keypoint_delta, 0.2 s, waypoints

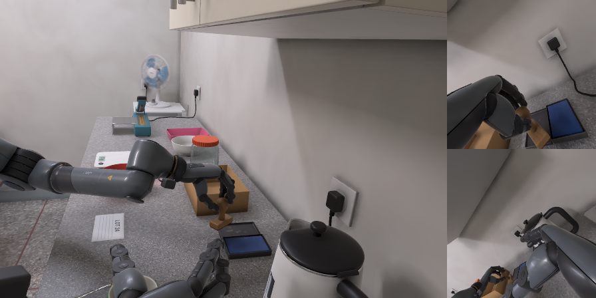R -51 245 321, -9 8 99, 100 4 9, 96, tips 17 -13 122, 29 106 124, 6 107 125, -18 107 121. L 19 377 709, 44 89 10, -78 43 -45, 23, tips 17 -29 123, 25 -67 125, 6 -69 125, -14 -62 121. Camera 484, 2 32 95, 100 -6 0

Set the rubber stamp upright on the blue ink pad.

R500500500 L513499504513494490493507469t502484496i499509498m500506498r500500500
